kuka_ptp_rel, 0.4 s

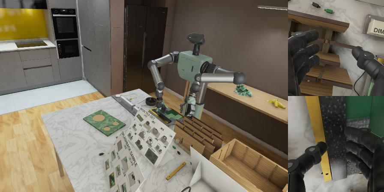R joints 86 1 -113 77 -70 15 -14, 457 24 76, -24 0 -97, -97 -1 24, 28, tips 0 -23 145, 23 22 146, 0 22 146, -23 22 146. L joints 123 67 -125 133 -72 -21 -110, 496 341 262, 45 11 -89, 16 -99 -4, 51, tips 0 35 145, 23 -34 147, 0 -33 147, -23 -34 147. Torso joints 892. Base. Camera 1578 1115 1080, -56 -68 -47, -80 60 7

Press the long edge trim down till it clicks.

R: PTP_REL {A1 -0.31, A2 -0.04, A3 -0.18, A4 -0.22, A5 0.21, A6 -0.19, A7 -0.14}
R: GRIP(27.8)
L: GRIP(51.3)
